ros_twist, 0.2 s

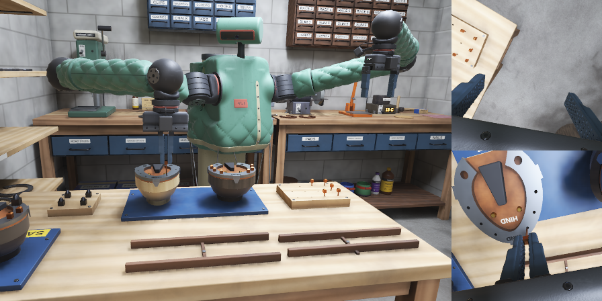R 686 -545 975, 5 -3 -100, 28 96 -1, 8. L 734 147 1141, 0 0 -100, 0 100 0, 110. Base. Camera 1479 -757 1198, -87 42 -24, 43 90 2

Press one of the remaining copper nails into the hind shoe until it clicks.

right_twist: {linear: {x: -0.001, y: 0.001, z: -0.067}, angular: {x: 0.00, y: 0.00, z: 0.00}}
right_gripper: {position: 0.000}
left_twist: {linear: {x: 0.000, y: 0.000, z: 0.000}, angular: {x: 0.00, y: 0.00, z: 0.00}}
left_gripper: {position: 0.110}
cmd_vel: {linear: {x: 0.000, y: 0.000}, angular: {z: 0.00}}
